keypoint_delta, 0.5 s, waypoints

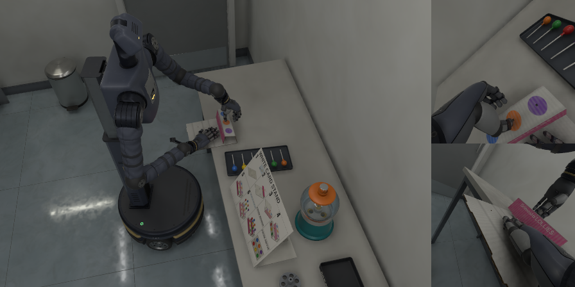R -160 1741 1404, 23 93 28, 57 -36 74, 30, tips 55 104 74, 27 144 97, 4 154 101, -18 145 97, -40 122 86. L -12 1615 1473, -22 98 -4, -96 -22 -19, 32, tips 15 -22 125, 21 -69 125, 4 -70 125, -13 -70 122, -28 -72 110. Base. Camera 2453, -4 78 63, 100 6 0

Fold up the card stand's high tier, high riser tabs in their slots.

R503513503495499494479516474i499494506m501477519r500496505l500500500 L498504500510504502502500501t501496499i500500500m499499500r500501499l500500500 B500500500
